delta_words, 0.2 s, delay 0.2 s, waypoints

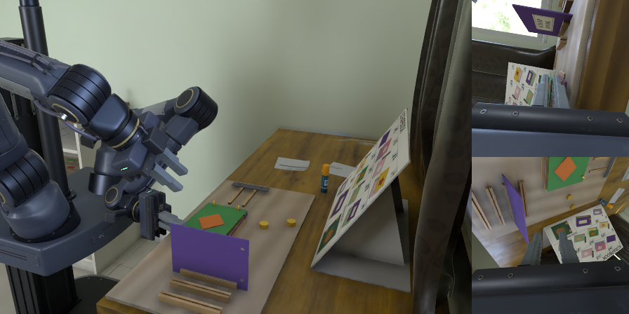R -103 293 667, 57 75 34, 17 -51 85, 26. L -124 476 804, 77 -2 -64, -2 100 -6, 6. Base. Camera 510, 0 35 94, 100 -1 0

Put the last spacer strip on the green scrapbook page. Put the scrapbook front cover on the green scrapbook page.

R left 6 down 3 tipnear 14 cw 6 L left 18 up 13 near 15 tipaway 2 cw 5 open 2 B500500500
